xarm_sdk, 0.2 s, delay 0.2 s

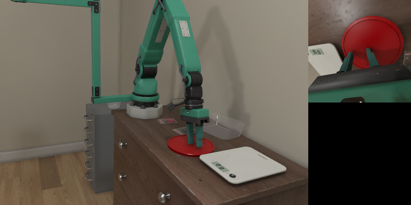R 420 12 27, 21 1 -98, -98 -2 -21, 40. Camera 1123 -503 408, -86 42 -27, 43 90 5
arm.set_servo_cartesian([419.6, 11.9, 26.6, -167.8, 0.1, -88.7])
arm.set_gripper_position(308)

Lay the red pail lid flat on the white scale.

arm.set_servo_cartesian([374.9, -65.7, 24.6, -167.8, 0.1, -100.3])
arm.set_gripper_position(309)
